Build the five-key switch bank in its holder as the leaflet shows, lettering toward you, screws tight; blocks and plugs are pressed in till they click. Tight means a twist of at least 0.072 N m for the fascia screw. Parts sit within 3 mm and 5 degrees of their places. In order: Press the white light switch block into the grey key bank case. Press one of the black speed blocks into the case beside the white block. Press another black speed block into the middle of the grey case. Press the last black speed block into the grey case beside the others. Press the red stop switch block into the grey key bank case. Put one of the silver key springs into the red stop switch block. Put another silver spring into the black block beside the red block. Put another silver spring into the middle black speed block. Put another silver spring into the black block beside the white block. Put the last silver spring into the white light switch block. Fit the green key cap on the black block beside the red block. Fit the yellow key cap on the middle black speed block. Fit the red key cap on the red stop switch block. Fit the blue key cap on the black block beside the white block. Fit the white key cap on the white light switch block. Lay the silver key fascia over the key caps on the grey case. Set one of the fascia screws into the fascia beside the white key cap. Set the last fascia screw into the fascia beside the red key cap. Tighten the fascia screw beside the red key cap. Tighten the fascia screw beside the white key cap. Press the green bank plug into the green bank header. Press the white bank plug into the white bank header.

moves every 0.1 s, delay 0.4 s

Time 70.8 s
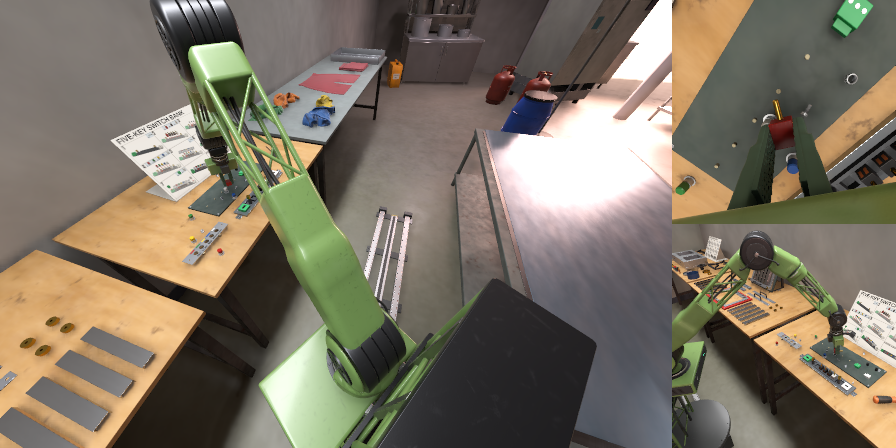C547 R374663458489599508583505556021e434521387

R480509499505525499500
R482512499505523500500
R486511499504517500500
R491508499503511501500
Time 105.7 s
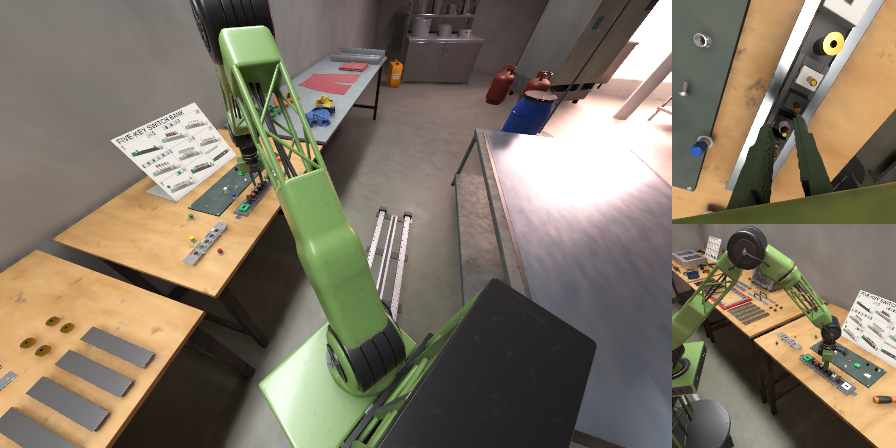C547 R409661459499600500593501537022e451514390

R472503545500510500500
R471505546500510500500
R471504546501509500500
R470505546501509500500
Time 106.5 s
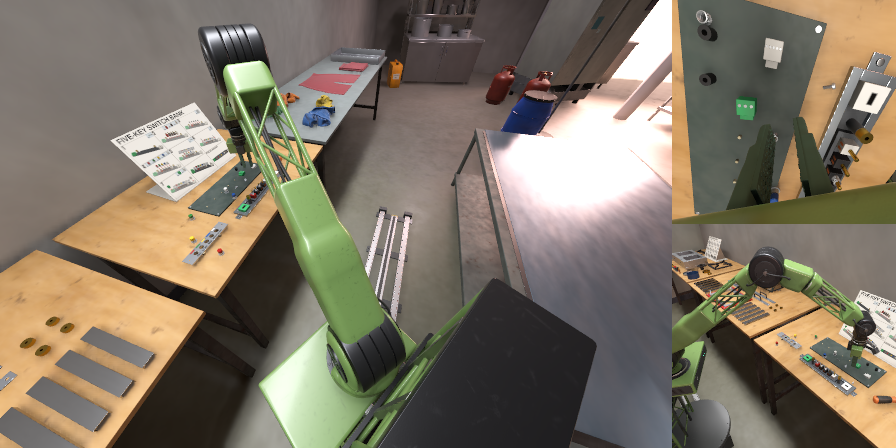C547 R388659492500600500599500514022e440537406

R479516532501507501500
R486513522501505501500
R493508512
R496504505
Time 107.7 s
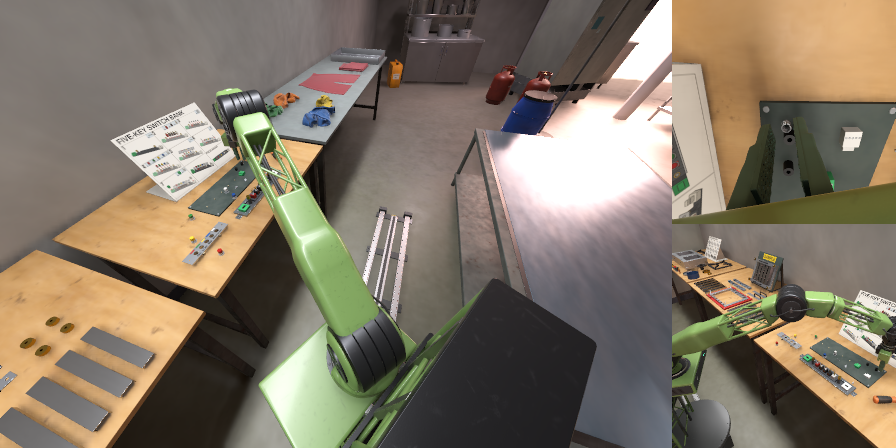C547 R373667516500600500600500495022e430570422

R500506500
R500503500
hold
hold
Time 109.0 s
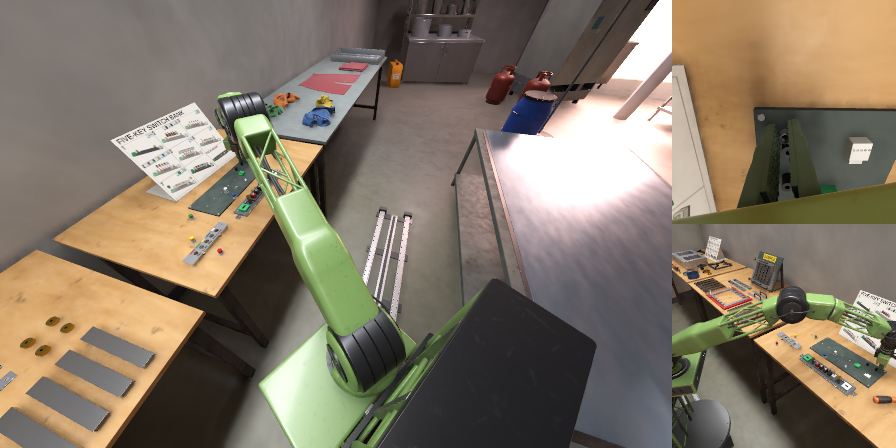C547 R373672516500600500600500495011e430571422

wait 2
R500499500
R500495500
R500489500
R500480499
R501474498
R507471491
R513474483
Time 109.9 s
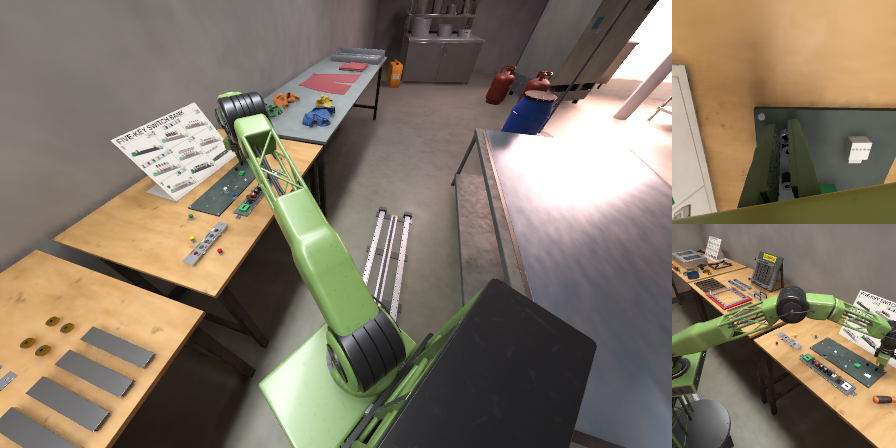C547 R373672516500600500600500495011e430571422

R522479472500499500500
R528486464499498500500
R532490459499498500500
R533494457499498499500
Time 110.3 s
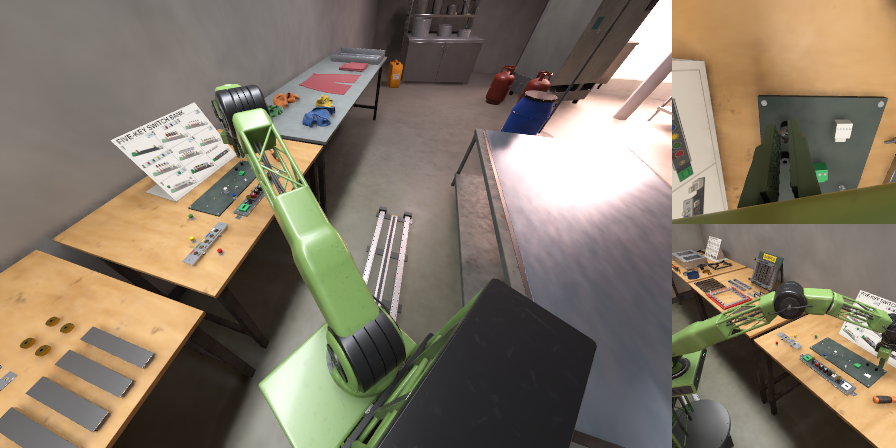C547 R375660513500600500600500496011e433559418

R533495456500498499500
R533495457500498500500
R534496457499498500500
R534497458499498499500
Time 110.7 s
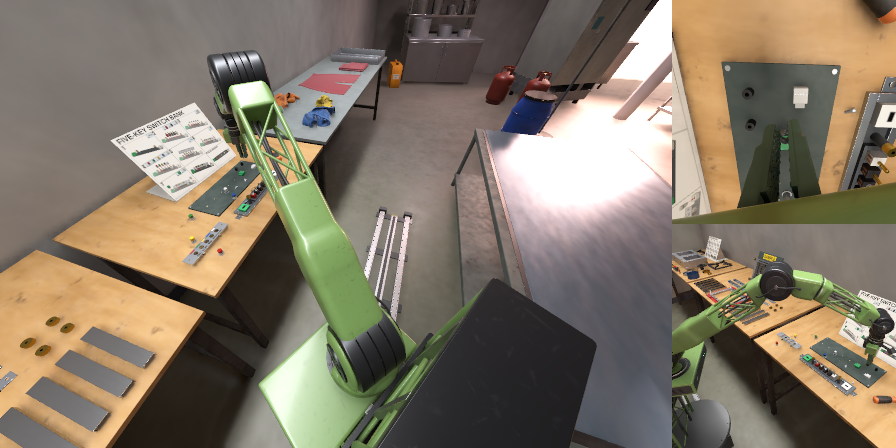C547 R385655500499600500600501498011e439542410

R531499460499498499500
R527502465499498500500
R519511475
R511518485500499499500
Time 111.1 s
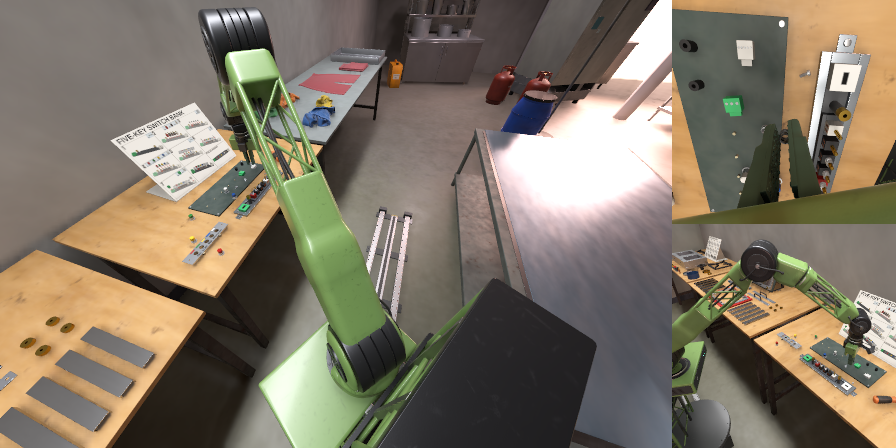C547 R399653482499600501600501501011e447524399

R504518494500499499500
R501513498
R500506501
R500503501
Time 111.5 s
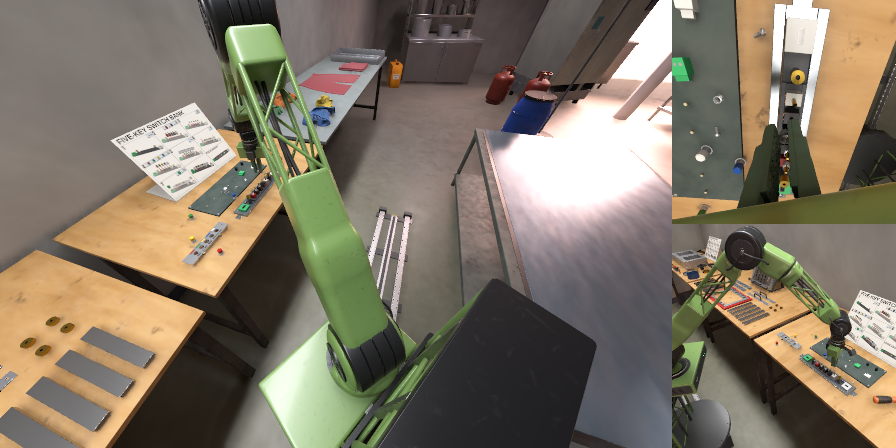C547 R411655467499600500600501503011e453514392

R500500500
hold
hold
hold
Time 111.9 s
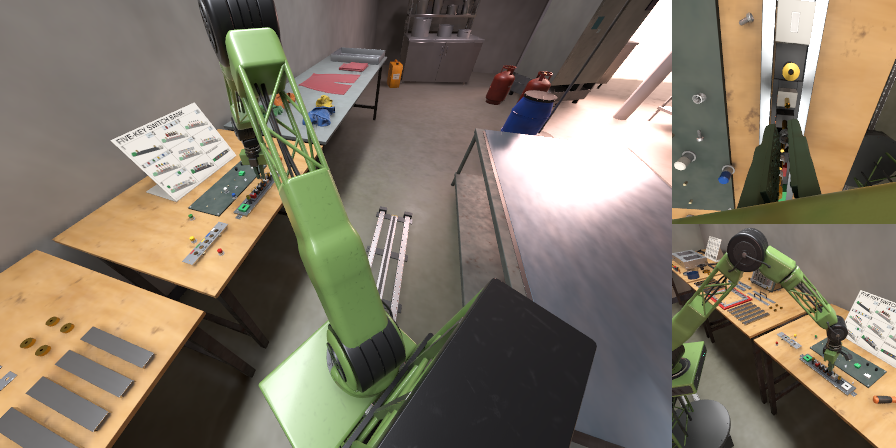C547 R412661465500600500600500504011e452516393

R500501500
R500503500
R500506500
R500509500500500501500
R500511500
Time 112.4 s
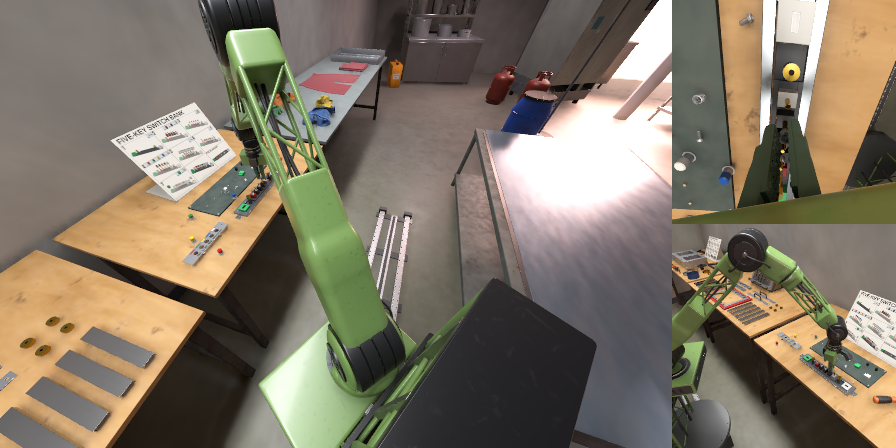C547 R412661465500600500600500504011e452516393

R500511500
R500508500
R500505500
hold
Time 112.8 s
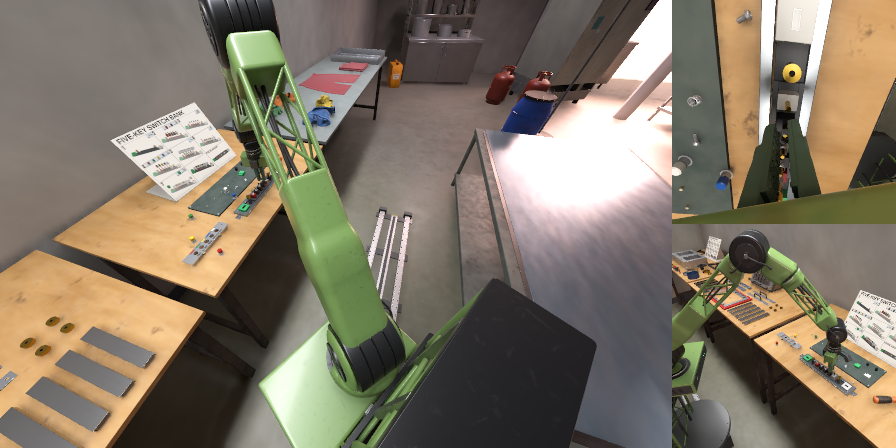C547 R412664465499600500600501504011e452517394

hold
hold
R500500500500500500511
hold
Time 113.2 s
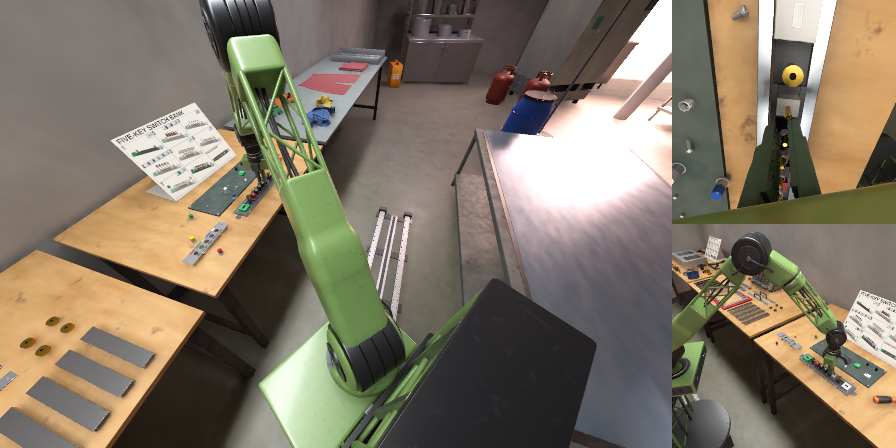C547 R412667465499600500600501504011e451519396

hold
hold
R500498500
R500494500
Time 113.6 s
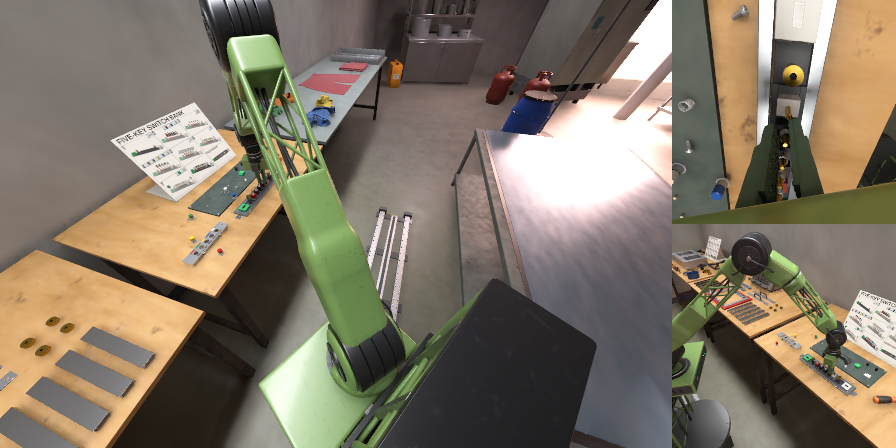C547 R412667465499600500600501504018e451519396

R499488500
R496482502
R489482505500501500500
R480487509500502499500
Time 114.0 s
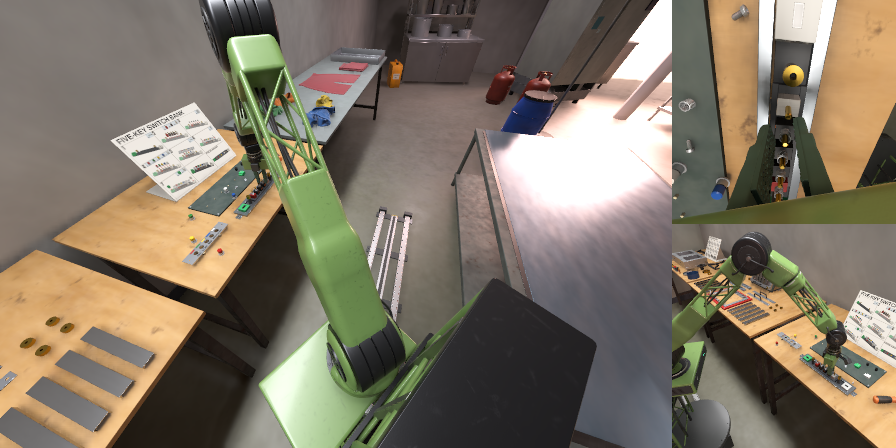C547 R412666465499600500600501504022e451519396

R471497513500503499500
R464507516500504500500
R463514517500504500500
R465518515500503500500
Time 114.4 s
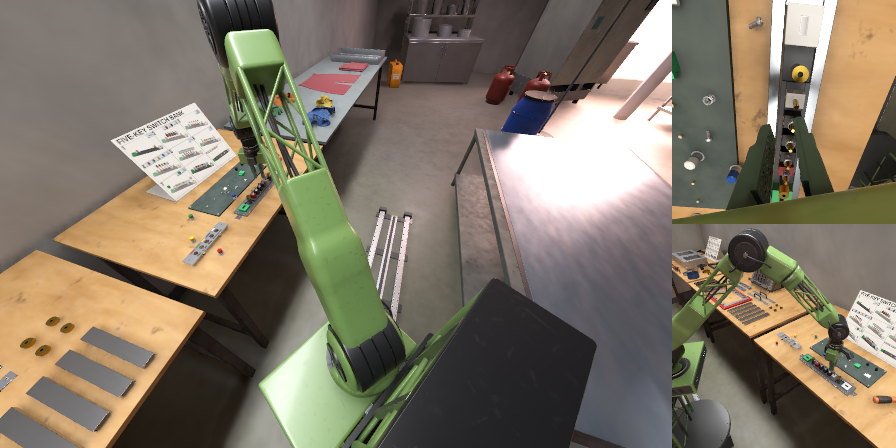C547 R409659467499600500600501503022e452517394

R472516512500503500500
R481512508
R490507504
hold
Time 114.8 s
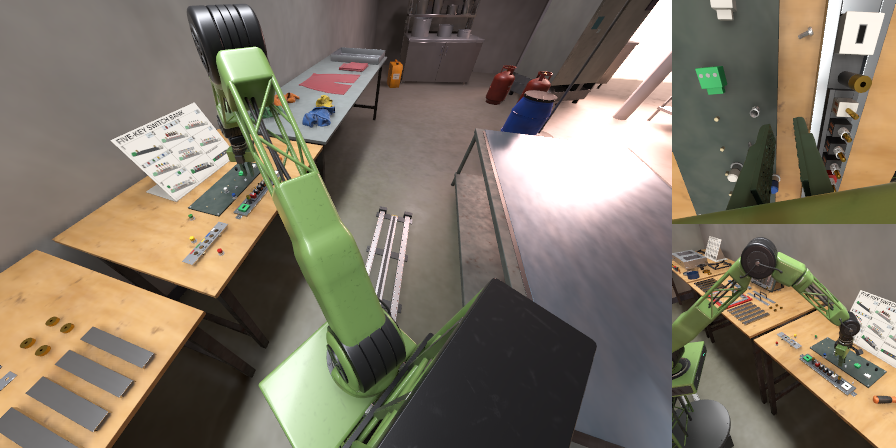C547 R394662473500600500600500498022e443525397

hold
R500500500
hold
R500502500
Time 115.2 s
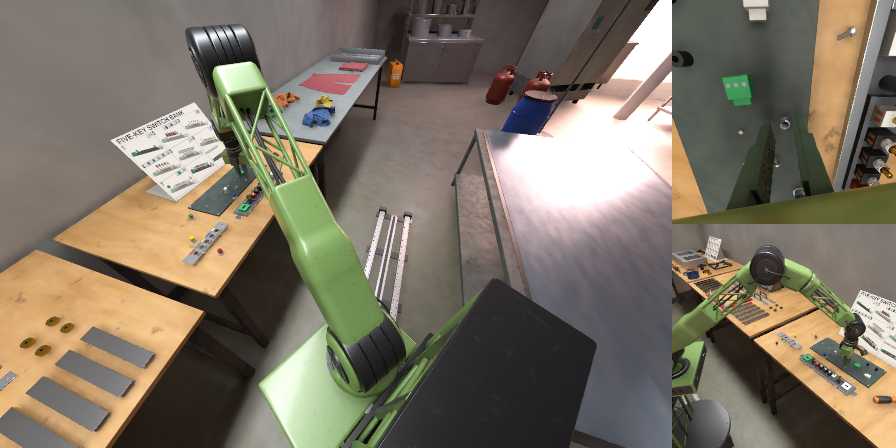C547 R387667476501600500600499496022e437532400

R500505500
R501508500
R501511499
R501511499500501501500
R500508500
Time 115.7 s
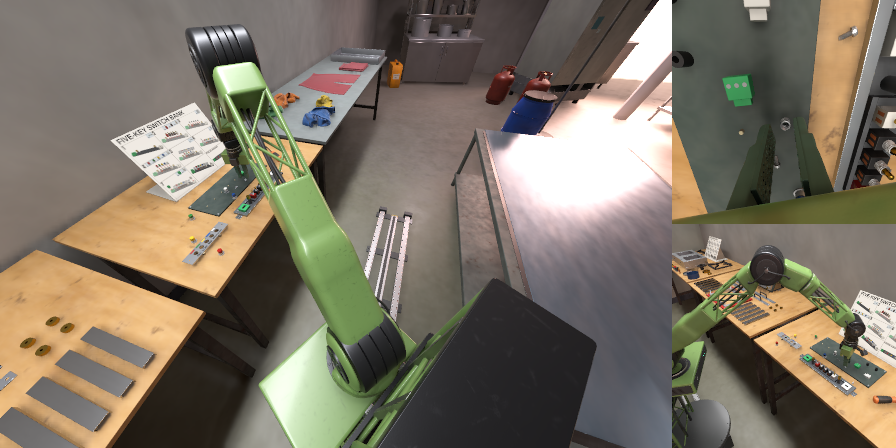C547 R387667476500600500600500496022e437532401

R501503500500500500500
R500501500
hold
hold
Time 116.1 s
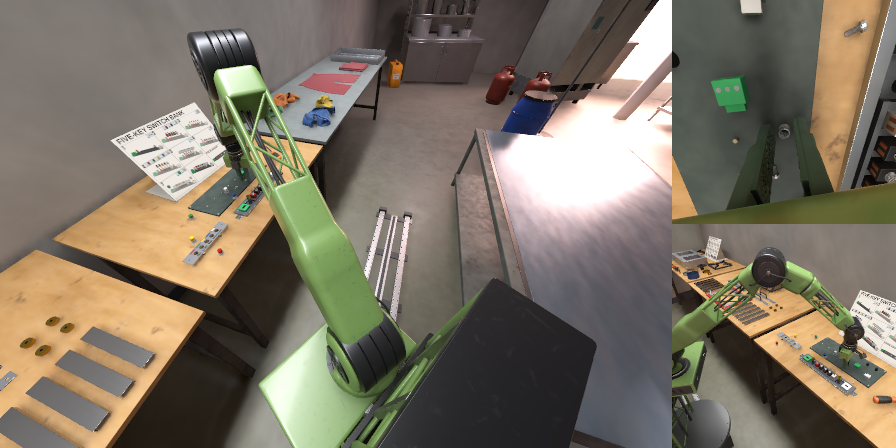C547 R387672476500600500600500495022e436534402

hold
R500500500500500500486
hold
hold
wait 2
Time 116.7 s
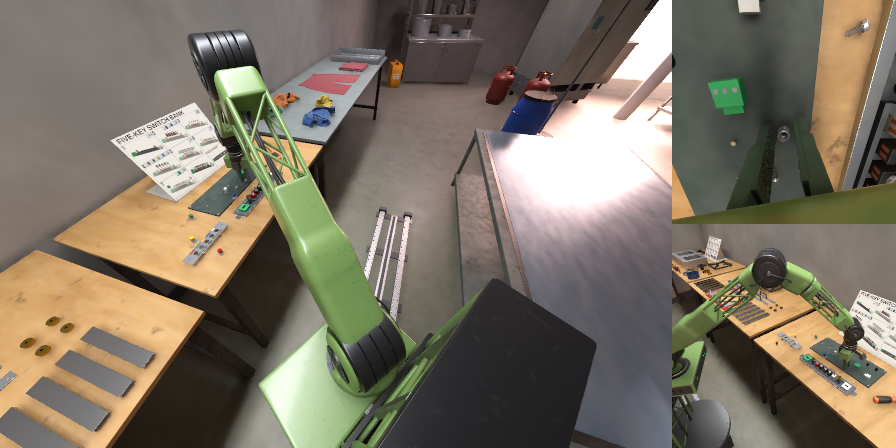C547 R387672476500600500600500495022e436535402

hold
R500500500500500500497
R500500500500500500497
R500500500500500500497
R500500500500500500497
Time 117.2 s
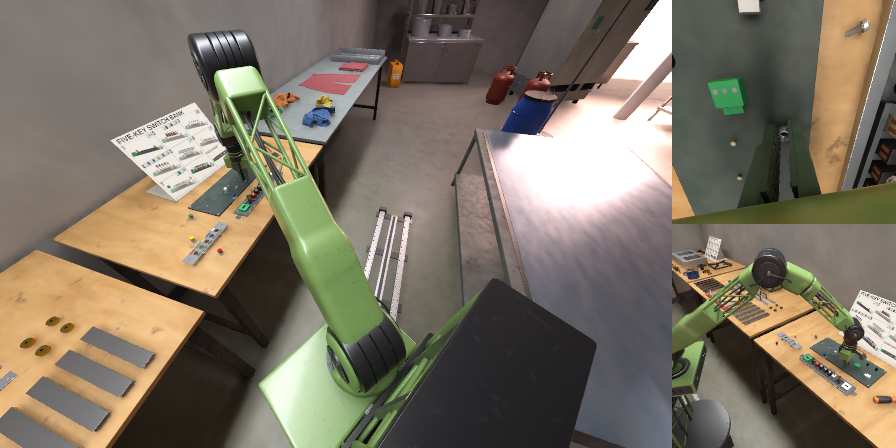C547 R387672476500600500600500495011e436535402

R501498500500500500497
R504494499500501500500
R511489498500503500500
R520483496500506500500
R529480494500509500500
R538479493500511500500
R542484493500511500500
R539490492499511500500
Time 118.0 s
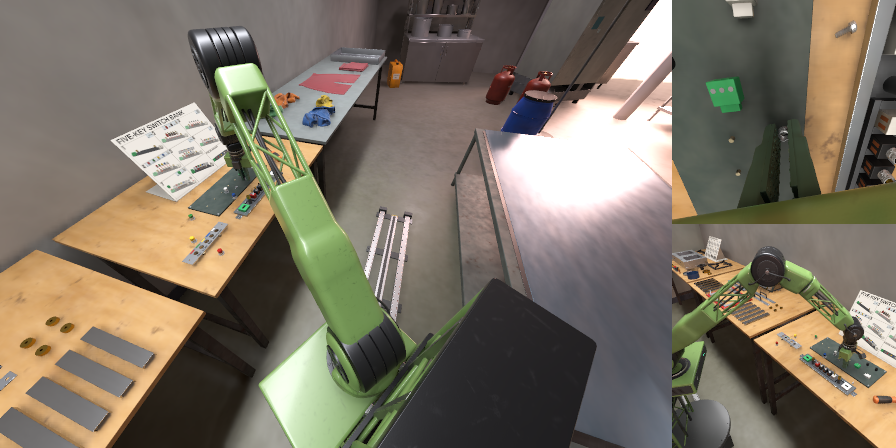C547 R389670476500600500600500493011e438532401

R531495493499509500500
R521499496500506499500
R511500498500503499500
hold
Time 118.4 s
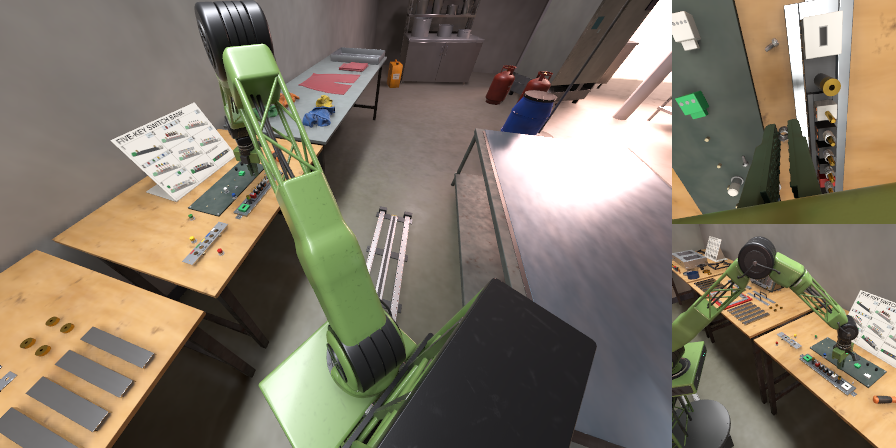C547 R404662473499600500598501479011e448522398

R501500500
hold
hold
R500501500
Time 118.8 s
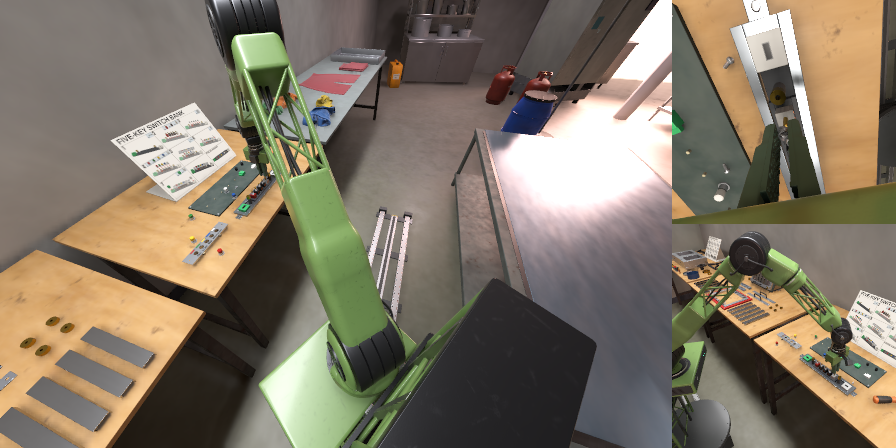C547 R414661471500600500595500469011e454518397

R500503500
R500506500
R500509500500500501500
R500511500
R500511500
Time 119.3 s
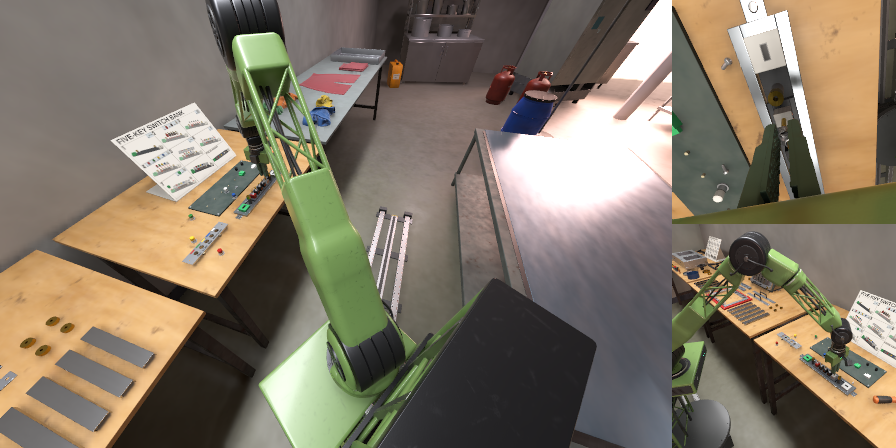C547 R414661471500600500595500469011e454518397

R499508500
R500505500
hold
hold
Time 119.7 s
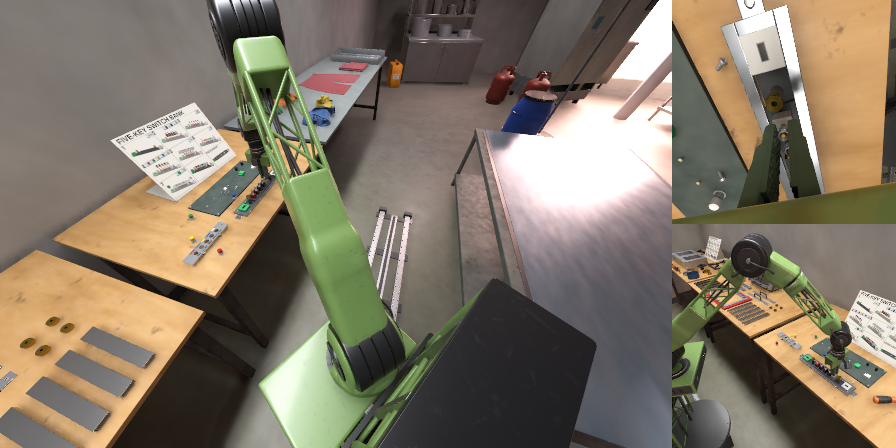C547 R414665471499600500595501469011e453520398

hold
R500500500500500500511
hold
hold
hold
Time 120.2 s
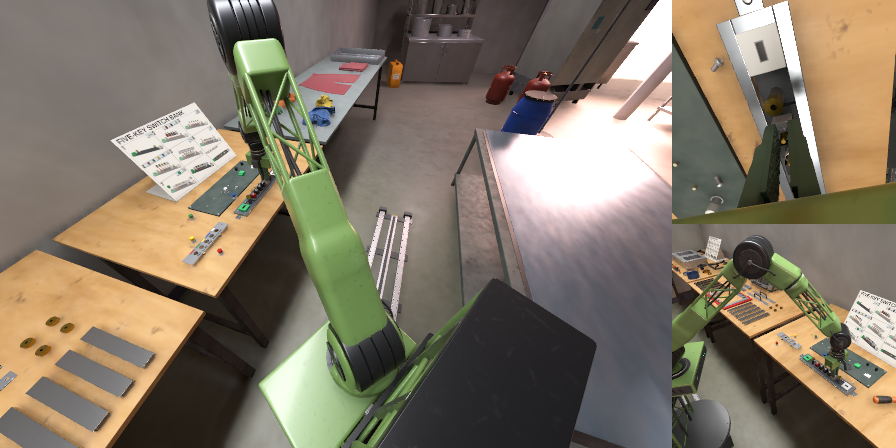C547 R414667471499600500595501469011e453521399

R500498500
R500493500
R497486498
R492481494
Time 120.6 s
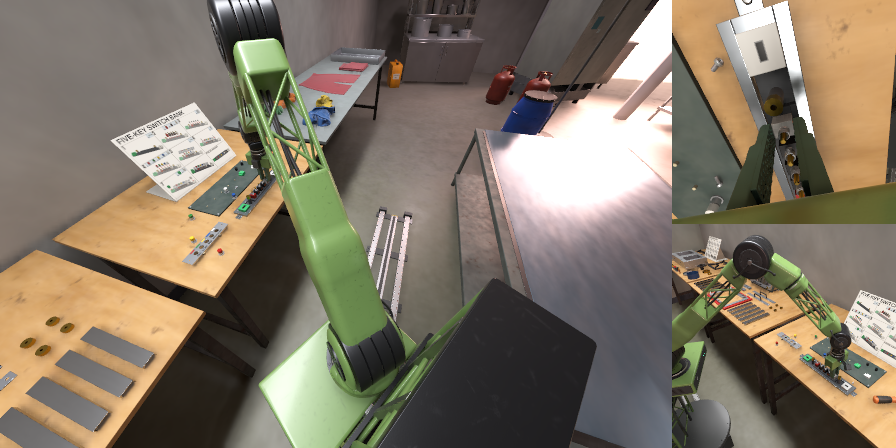C547 R414667471499600500595501469022e453521399

R483482486
R473488476
R465496468
R460501465
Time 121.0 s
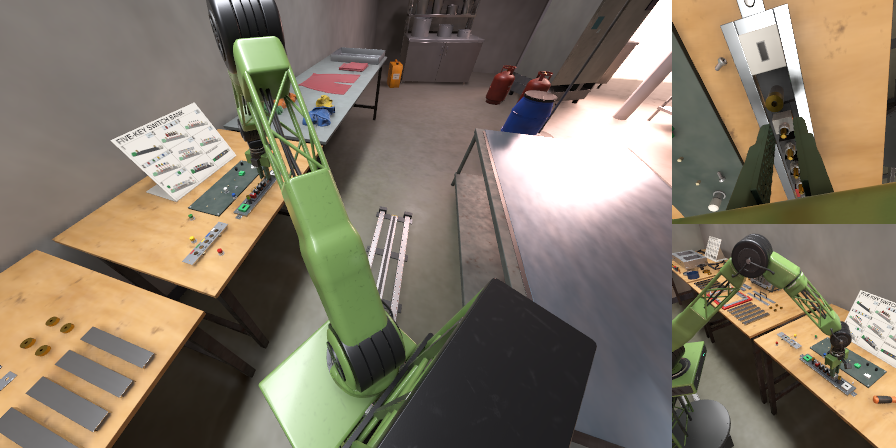C547 R414664471499600500595501469022e453520398

R458503463
R457503463
R458503463
R458503463
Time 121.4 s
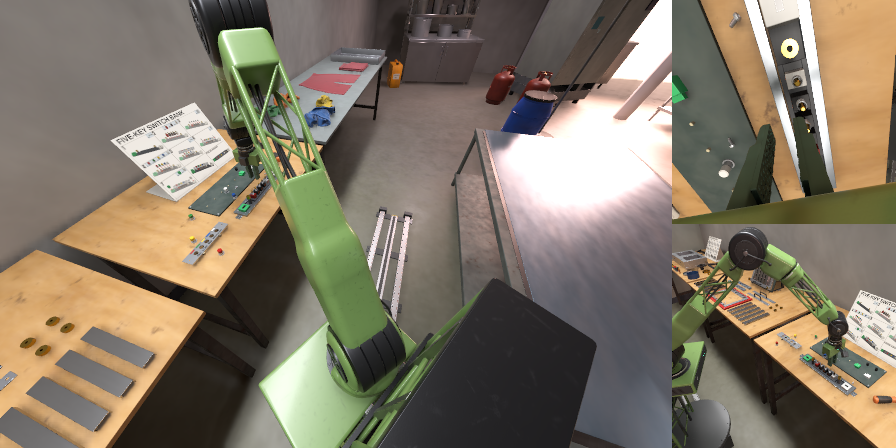C547 R403659461499600500595501469022e448516390

R458503463
R458503463
R458503463
R458504463500500500500
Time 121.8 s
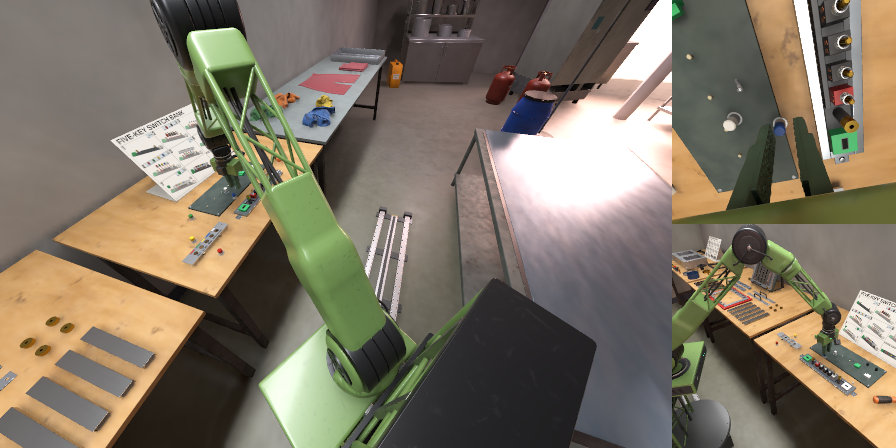C547 R385660446499600500595501469022e437515382

R459506464
R461509466
R468510473
R478509481
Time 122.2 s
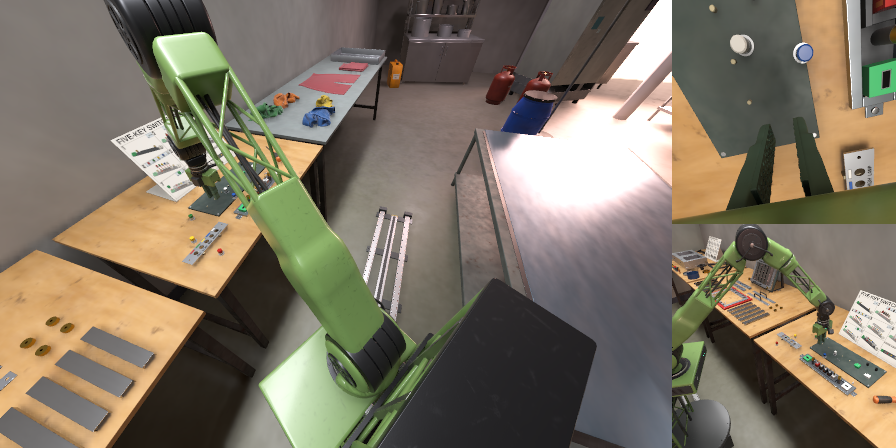C547 R367661430499600500595500469022e425516372

R488505489
hold
hold
hold
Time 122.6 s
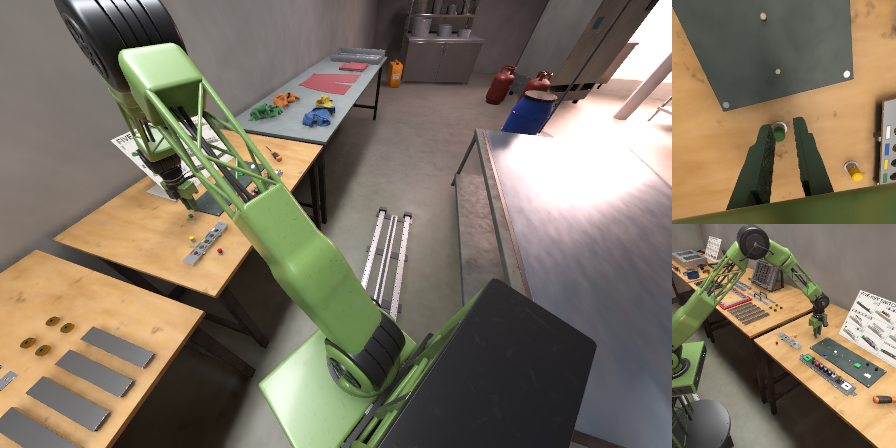C547 R351665416500600500595500469022e415519365

R500501500
hold
hold
hold
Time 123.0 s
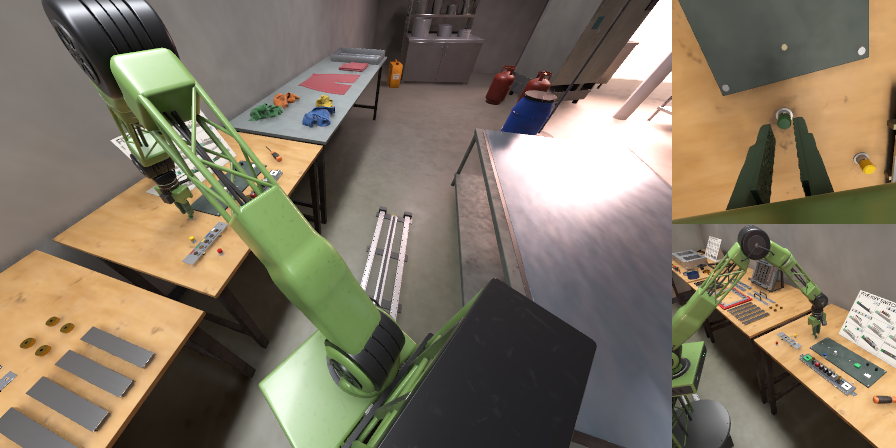C547 R348666413500600500595500469022e412520363

hold
R500504500500500499504
R500508500
R499512500
R500513500
R500511500
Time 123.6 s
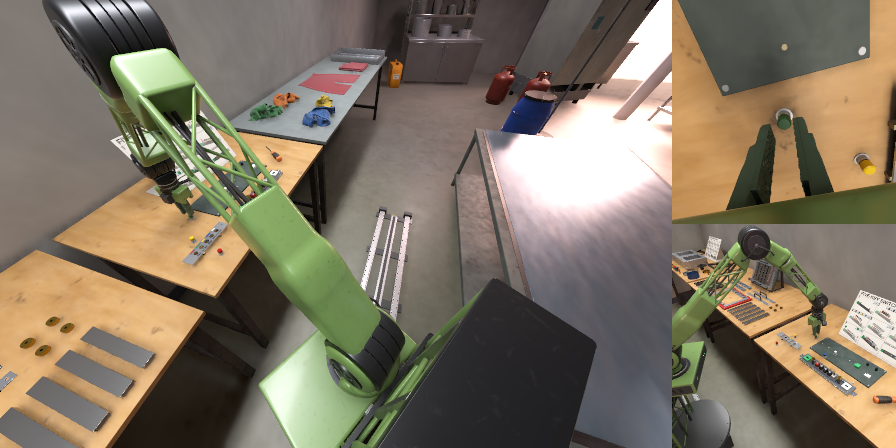C547 R348666413500600500595500469022e412520364

R500507500
hold
R500501500
hold
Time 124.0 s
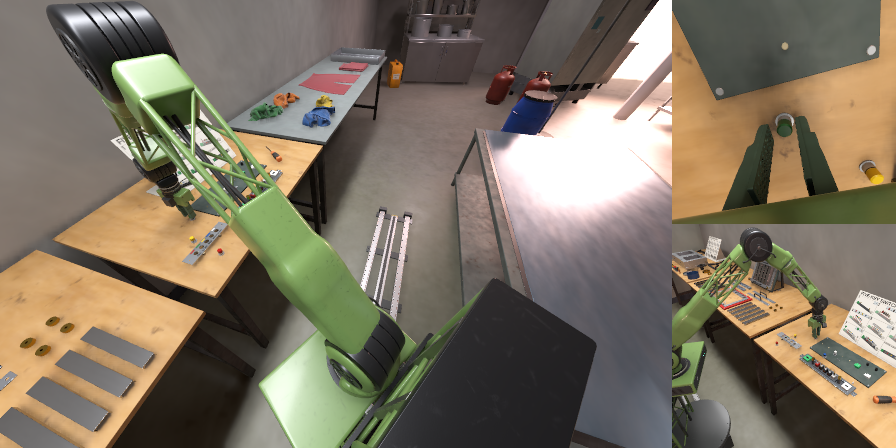C547 R348671413500600500595500469026e410523365

hold
hold
hold
hold
R500499500
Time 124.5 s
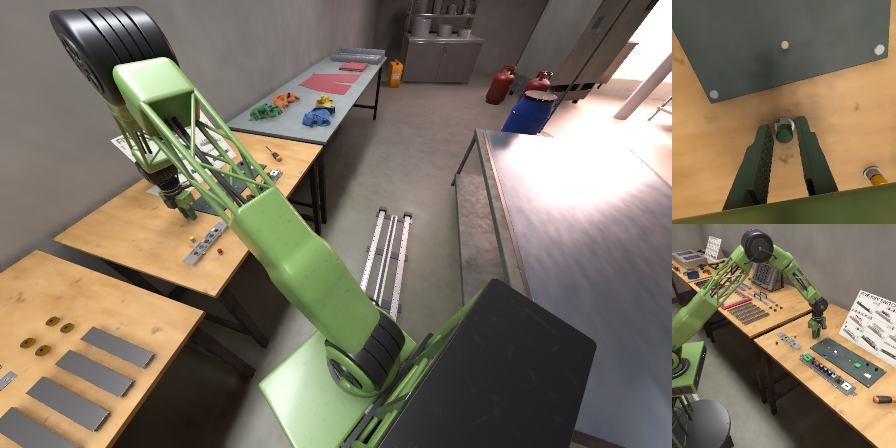C547 R348672413500600500595500469026e410524365

hold
hold
hold
R500500500500499500483
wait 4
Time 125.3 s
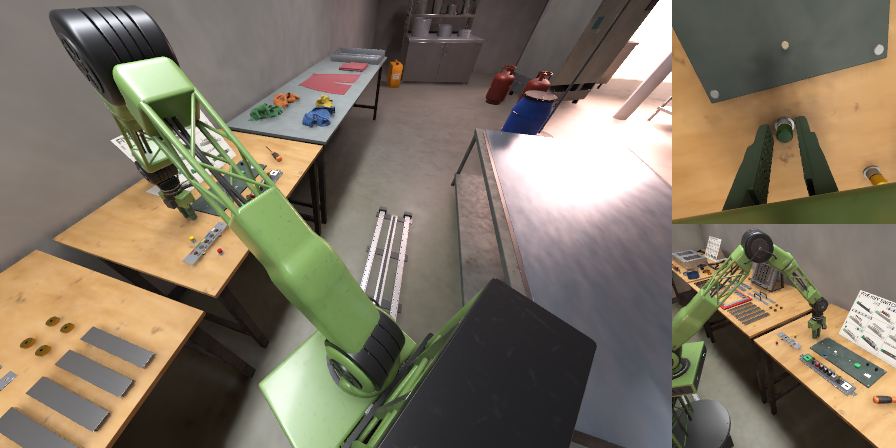C547 R348672413500600500595500469026e410524365

R500500500500501500494
hold
hold
hold
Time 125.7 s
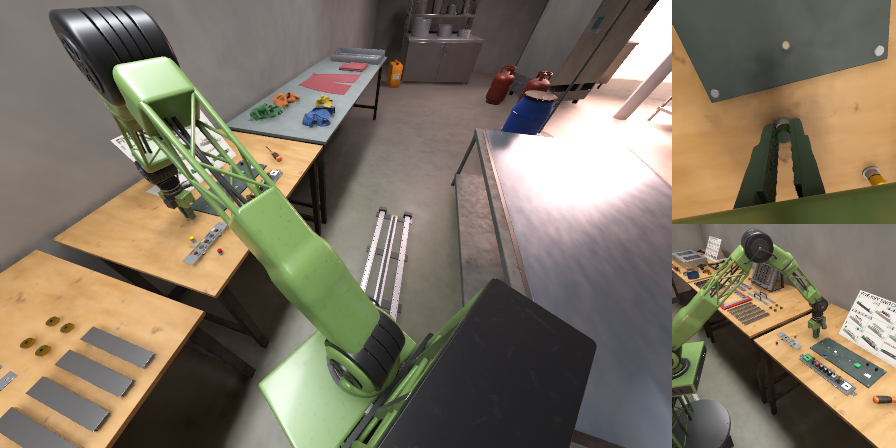C547 R348672413500600500595500470015e410524365

hold
R502498501
R504493502500501500500
R511486507500504500500
R522480514500507500500
R533480521500511500500
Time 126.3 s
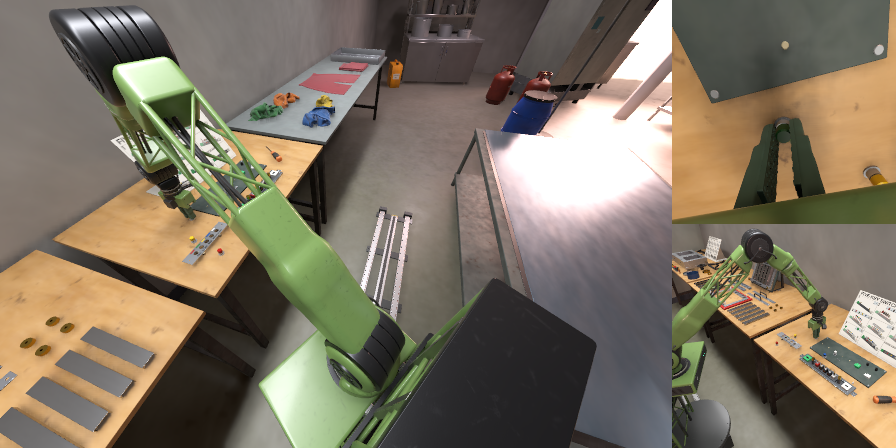C547 R348672413500600500595500469015e410524365

R540484526500514500500
R545489529500515500500
R547492530500516500500
R547494530500516500500
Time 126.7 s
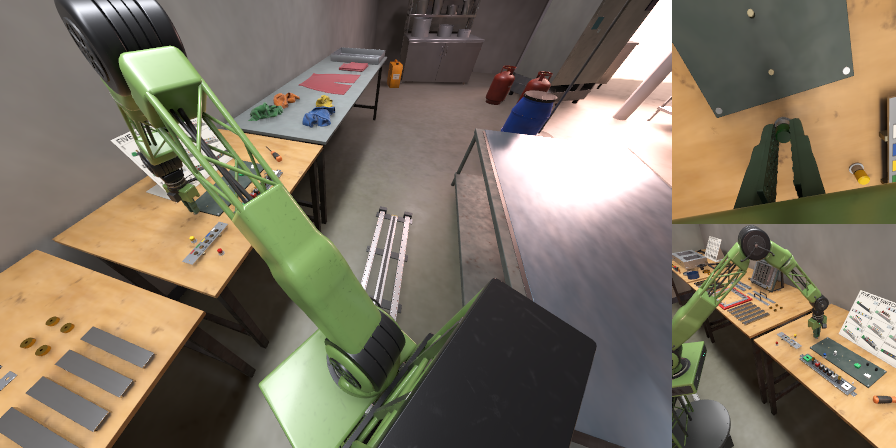C547 R355666417500600500593500462015e415520366

R548494530500516499500
R548494530500516499500
R547494530500516500500
R545495529500515500500
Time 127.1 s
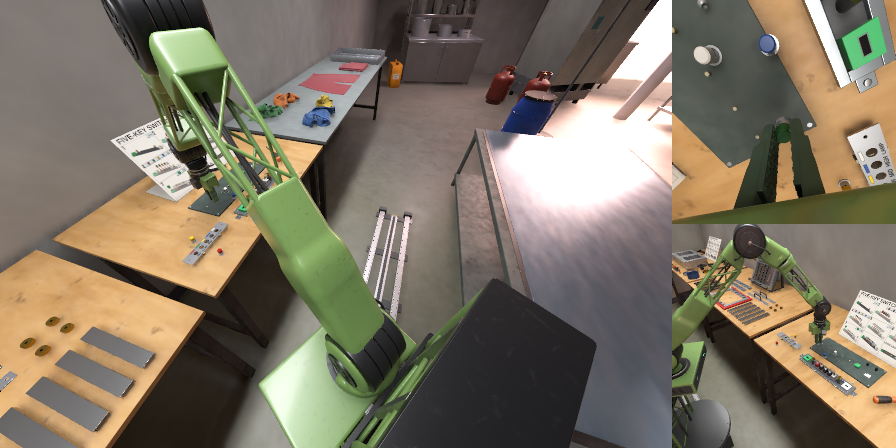C547 R374661430500600500582500442015e427514372

R543496527500514500500
R535499522500512499500
R523501515500508499500
R511502508501504499500
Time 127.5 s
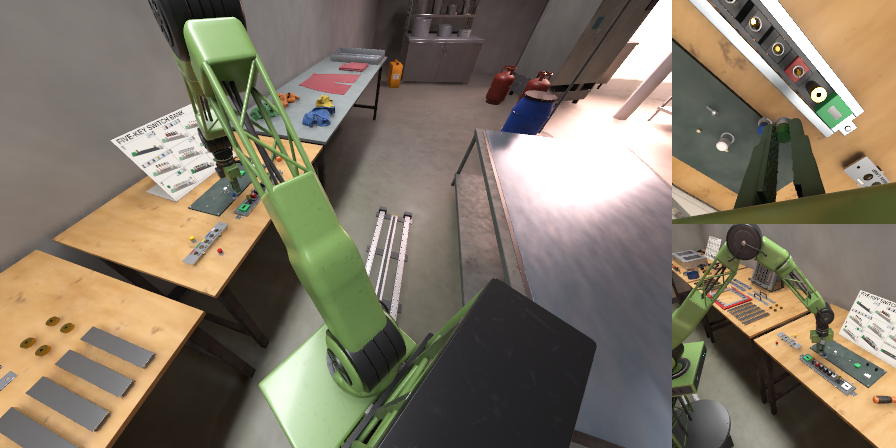C547 R396658444500600500564500423015e443510381

hold
hold
R500500500
hold
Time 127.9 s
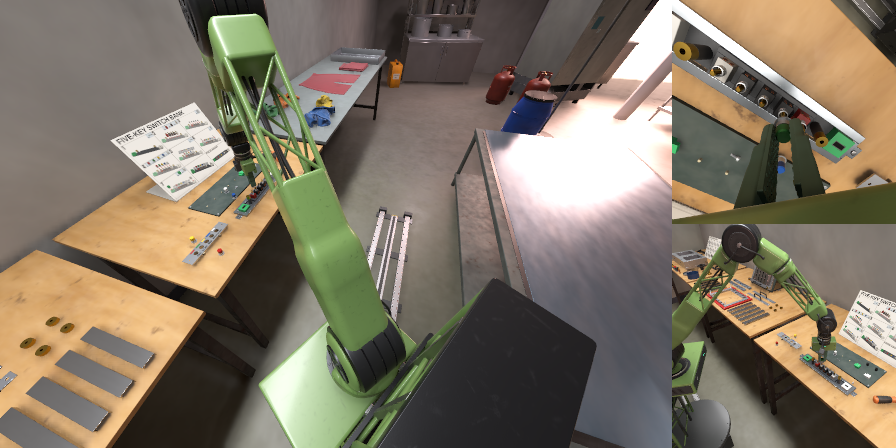C547 R407658451500600500553499415015e449510384

R500501500
R500502500
R500504500499500501500
R500506500
R500507500
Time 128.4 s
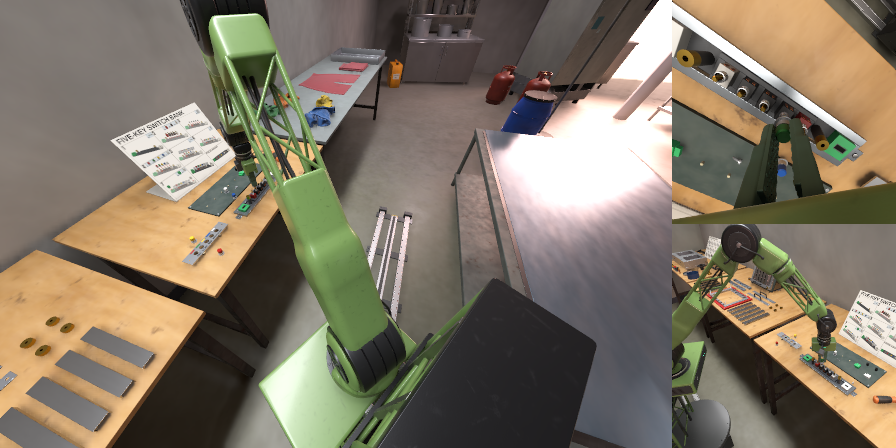C547 R407658451501600500553500415015e450510385

R500505500
hold
R500501500
hold
